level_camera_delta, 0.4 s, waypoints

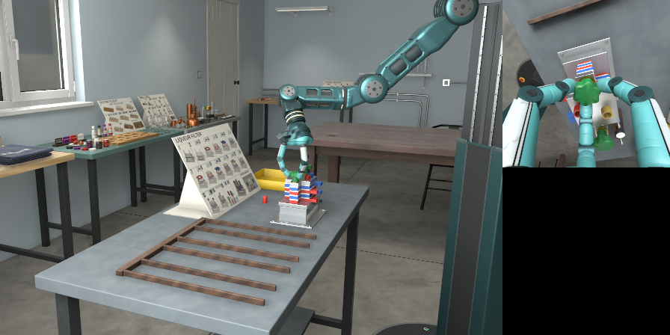R 147 347 1474, 0 100 0, -38 0 93, 30, tips 0 -24 154, 22 12 154, -18 11 154. Base. Camera 1316, 0 22 98, 100 -1 0

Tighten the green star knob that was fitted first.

R500501500500500500482t500525487i472483482m527485482
